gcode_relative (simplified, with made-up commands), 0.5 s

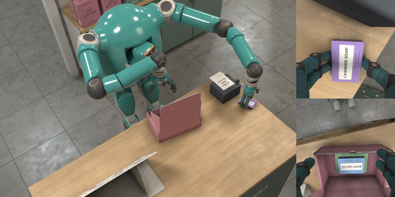R 388 -41 156, 1 0 -100, 14 99 0, 112, tips 0 -66 145, 12 64 147, -12 64 147. L 594 353 18, 0 0 -100, -38 93 0, 51, tips 0 36 145, 12 -32 147, -12 -32 147. Base. Camera 1335 -584 1459, -57 28 -77, 52 85 -8

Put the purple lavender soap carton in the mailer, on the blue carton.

T1 G91 G1 X-2.7 Y0.0 Z0.6 A0.0 B0.0 C0.0 S111.8
T1 M100 (thumb) 0.0 1.3 -0.1
T2 G91 G1 X0.0 Y0.0 Z0.0 A0.0 B0.0 C0.0 S32.7
T2 M100 (thumb) 0.0 -10.6 -1.9
T2 M100 (index) 0.0 7.8 -1.7
T2 M100 (middle) 0.0 8.1 -2.0
